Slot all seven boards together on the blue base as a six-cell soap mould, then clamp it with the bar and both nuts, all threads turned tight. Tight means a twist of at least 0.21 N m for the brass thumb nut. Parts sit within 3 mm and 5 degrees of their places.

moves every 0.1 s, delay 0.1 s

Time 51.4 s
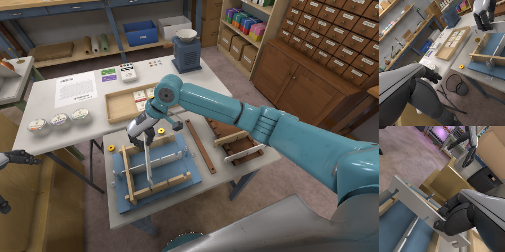C552 R462616321500600500405500470000t515540624i523554625m507554625e554580313 L397599282499600500503500400096t515512623i521394624m504394625e401597203

R489520494500495501500
R497515498500498501500
hold
hold
hold
R502506500498499502500
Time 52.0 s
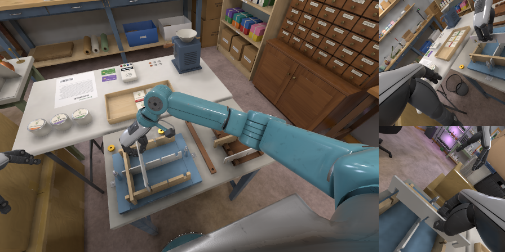C552 R457623318500600500407500463000t515540624i523554625m507554625e547582311 L397599282499600500503500400096t515512623i521394624m504394625e401597203

R503513500497498503500
R503516501498499503500
R501516501
R500516500
R499515499
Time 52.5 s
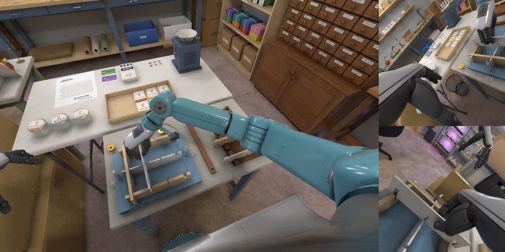C552 R458629318496600497408495461000t515540624i523554625m507554625e548585308 L397599282499600500503500400096t515512623i521394624m504394625e401597203

R500512499
R500509500
R500505500
hold
hold
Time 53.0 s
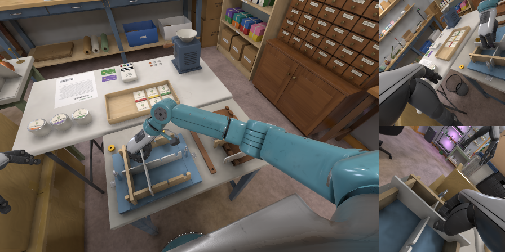C552 R458635318496600497408495461000t515540624i523554625m507554625e548586307 L397599282499600500503500400096t515512623i521394624m504394625e401597203

hold
R500505500
R500510500
R500512500
R500510500
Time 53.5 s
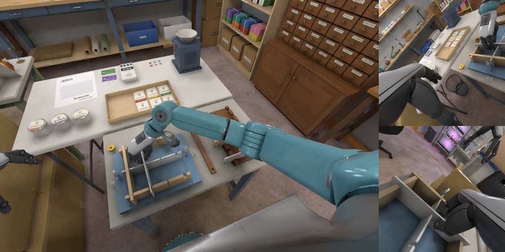C552 R458638318496600497408495461000t515540624i523554625m507554625e547587306 L397599282499600500503500400096t515512623i521394624m504394625e401597203

R500506500
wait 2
Rt500508498i500496499m499496499
R500500500t500499500i500499500m500499500
R500499500i500501500m500501500
R500496500t500499500i499502500m500502500
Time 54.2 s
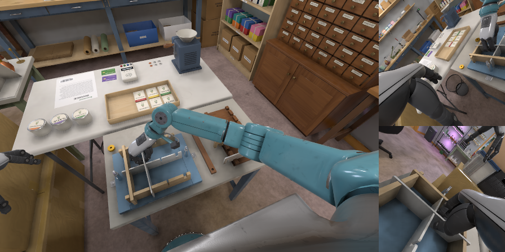C552 R458639318496600497408495461001t515538624i524555626m507554626e547588306 L397599282499600500503500400096t515512623i521394624m504394625e401597203

R500484500500499499500t500499500i500503500m500503500e502491507
R502471500501500498500t500498500i500503500m500503500
R510464502502505497500t500493500i500506500m500507500
R521465503502509497500
R532476504501514498500i500504500
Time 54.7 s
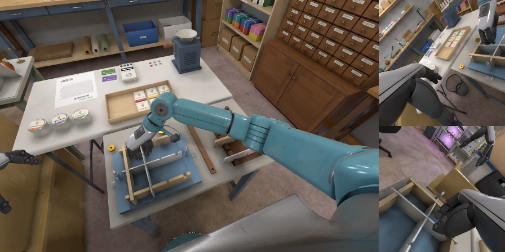C552 R461627319499600500406499465011t515534624i523560626m507561625e550584309 L397599282499600500503500400096t515512623i521394624m504394625e401597203

R541491505500517499500
R545499505499518500500
R545500506499519500500t500499500
R544501506500519500500
R544501506500518500500
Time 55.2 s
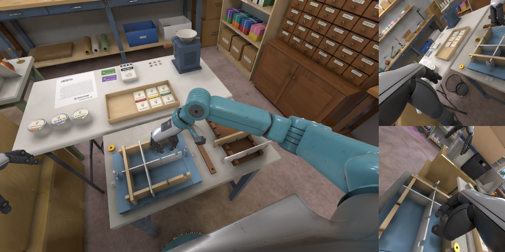C552 R483623322500600500400500497017t515531624i523563626m507563626e573584308 L397599282500600500503501400096t515512623i521394624m504394625e401597203

R544500505500518500500
R544500505500519499500
R544501506500519499500
R544501506499518500500
R544500505499518500500
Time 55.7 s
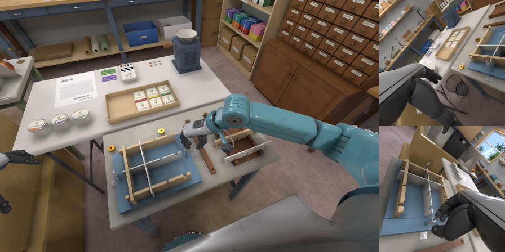C552 R507623325500600500405500531018t515530624i523563626m507563626e597580299 L397599282500600501503501400096t515512623i521394624m504394625e401597203

R544500506500519500500
R544500506500519499500
R544500505500519499500
R544501505500518500500
R545501506500518500500
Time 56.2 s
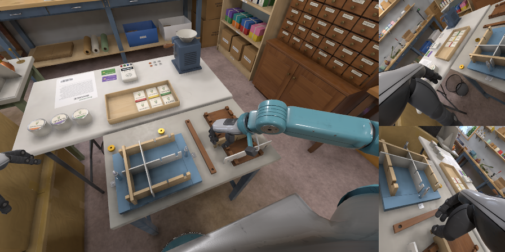C552 R531623328500600500422500562018t515530624i523563626m507563626e616567288 L397599282500600500503501400096t515512623i521394624m504394625e401597203

R545500506500519500500
R544500506500519499500
R544500505500519499500
R543502505500519500500
R539510505500517500500
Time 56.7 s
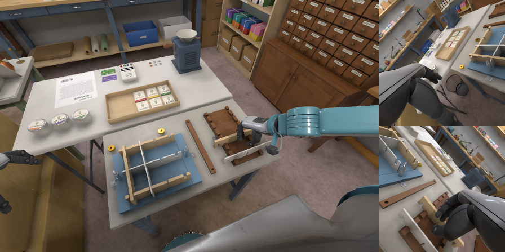C552 R555623331500600500447500585018t515530624i523563626m507563626e626542284 L397599282499600500503500400096t515512623i521394624m504394625e401597203

R533519504500514500500
R521527503500509500500
R508531501
R501528500
R500522500
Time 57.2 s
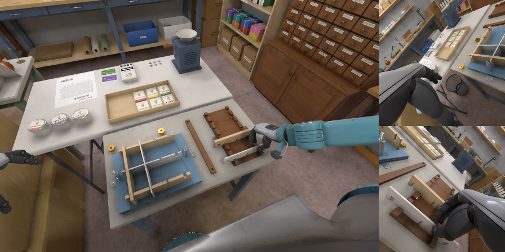C552 R566635333500600500463500593018t515530624i523563626m507563626e626540284 L397599282499600500503500400096t515512623i521394624m504394625e401597203

R500517500
R500514499
R500509500
hold
hold
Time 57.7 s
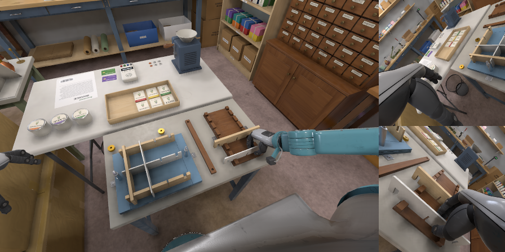C552 R566643333500600500463500593018t515530624i523563626m507563626e626549282 L397599282499600500503500400096t515512623i521394624m504394625e401597203

hold
Rt500505500i500495500m499494500
hold
Rt500505500i500494500m500494500
Rt500504500i500494500m500494500
Rt500504500i500494500m500494500
Rt500504500i500494499m500494499
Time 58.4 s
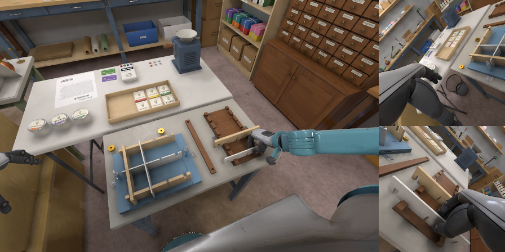C552 R566643333500600500463500593005t515536624i523556626m506556626e626550282 L397599282499600500503500400096t515512623i521394624m504394625e401597203

Rt500501500i500498499m500498499
Rt501507497i499497498m500497497
Rt502514494i498494497m499494496
Rt502517493i498492497m499492496
hold
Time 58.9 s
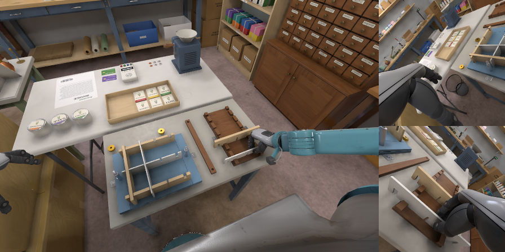C552 R566643333500600500463500593000t515538624i523553625m507553625e626550282 L397599282499600500503500400096t515512623i521394624m504394625e401597203

hold
R500492499
R500484499
R500475500
R499467500
